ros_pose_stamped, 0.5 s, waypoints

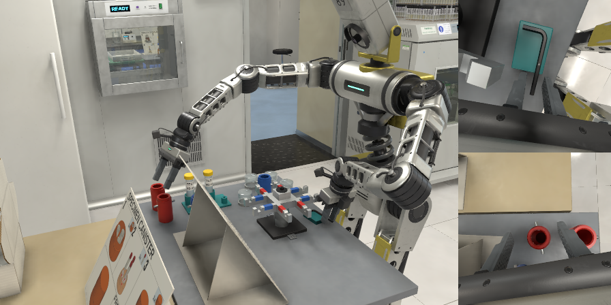R 693 -212 146, 54 10 -84, 18 -98 0, 70. L 220 47 21, 7 -28 -96, -99 -11 -4, 26. Base. Camera 959 1025 722, -35 -86 -36, -92 39 -3
right_pose: {position: {x: 0.6927, y: -0.2124, z: 0.1457}, orientation: {x: -0.954, y: -0.088, z: -0.285, w: 0.028}}
right_gripper: {position: 0.0701}
left_pose: {position: {x: 0.2200, y: 0.0470, z: 0.0215}, orientation: {x: 0.736, y: -0.661, z: 0.119, w: 0.081}}
left_gripper: {position: 0.0258}
base: {forward: 0.0000, left: 0.0000, turn_left: 0.000}

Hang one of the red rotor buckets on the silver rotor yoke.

right_pose: {position: {x: 0.6909, y: -0.2116, z: 0.1257}, orientation: {x: -0.954, y: -0.089, z: -0.285, w: 0.028}}
left_pose: {position: {x: 0.2194, y: 0.0559, z: 0.0375}, orientation: {x: 0.736, y: -0.661, z: 0.119, w: 0.081}}
base: {forward: 0.0001, left: 0.0002, turn_left: 0.000}
